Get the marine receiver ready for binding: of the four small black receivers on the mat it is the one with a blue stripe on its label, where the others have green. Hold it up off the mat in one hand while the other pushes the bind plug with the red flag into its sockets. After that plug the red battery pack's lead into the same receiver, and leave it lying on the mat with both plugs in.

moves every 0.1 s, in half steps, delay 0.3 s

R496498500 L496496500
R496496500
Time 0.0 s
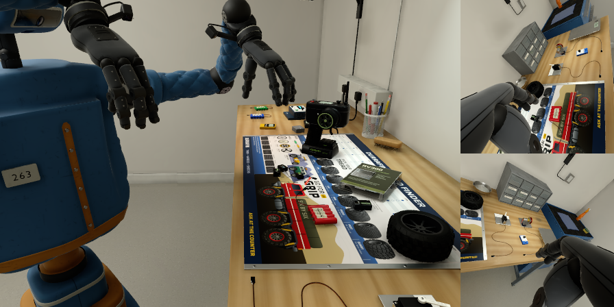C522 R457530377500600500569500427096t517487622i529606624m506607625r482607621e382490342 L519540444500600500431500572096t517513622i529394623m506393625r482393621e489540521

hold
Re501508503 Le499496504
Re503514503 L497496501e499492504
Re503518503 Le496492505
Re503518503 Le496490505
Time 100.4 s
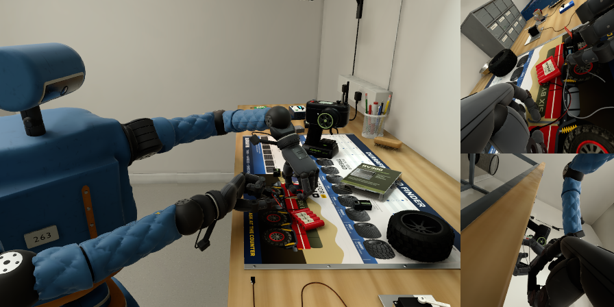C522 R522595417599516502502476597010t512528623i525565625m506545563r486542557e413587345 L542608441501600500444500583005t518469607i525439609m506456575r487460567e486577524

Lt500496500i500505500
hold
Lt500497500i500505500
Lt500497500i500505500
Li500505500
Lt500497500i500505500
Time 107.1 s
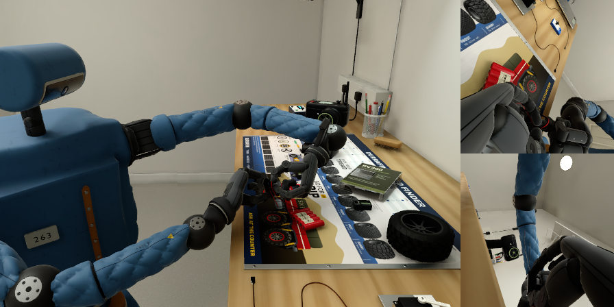C522 R520593426589526538494424565010t512528623i525565625m506545563r486542557e412604356 L522590422401513489484434574000t517464608i525446609m506455564r486458556e506564497

L498498499
L498500499
hold
hold
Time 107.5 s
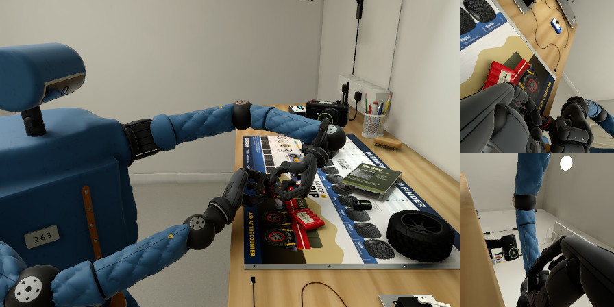C522 R520593426589526538494424565010t512528623i525565625m506545563r486542557e412604356 L522590423401513490484435574000t517464608i525446609m506455564r486458556e506564497

hold
L496498500
L497500503
L497502503
L497502503
L497502503
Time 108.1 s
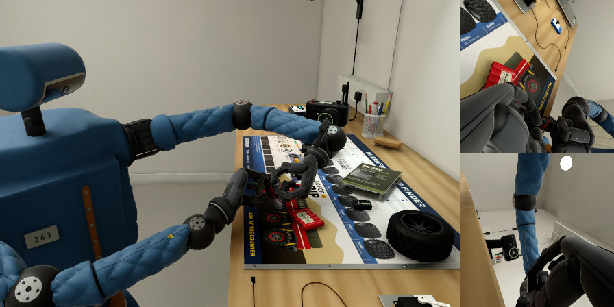C522 R520593426589526538494424565010t512528623i525565625m506545563r486542557e412604356 L522591423401513490484435574000t517464608i525446609m506455564r486458556e506564497

L497502503
hold
hold
hold
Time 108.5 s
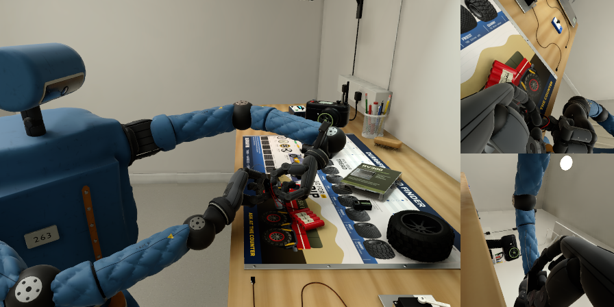C522 R520593426589526538494424565010t513528623i525565625m506545563r486542557e412604356 L522592423401513490484435574000t517464608i525446609m506455564r486458556e506564497

L497500503
L497502503502500501500
L497504503504500501500
L497504503
